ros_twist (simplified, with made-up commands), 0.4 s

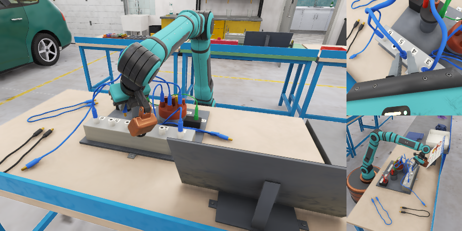R 778 -139 165, -37 -51 -77, -80 59 0, 14. Base. Camera 1303 220 485, -81 -29 -50, -34 94 0

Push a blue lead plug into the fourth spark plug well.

twist: {linear: {x: -0.004, y: 0.000, z: -0.017}, angular: {x: -0.02, y: 0.00, z: 0.00}}
gripper: {position: 0.000}
cmd_vel: {linear: {x: 0.000, y: 0.000}, angular: {z: 0.000}}
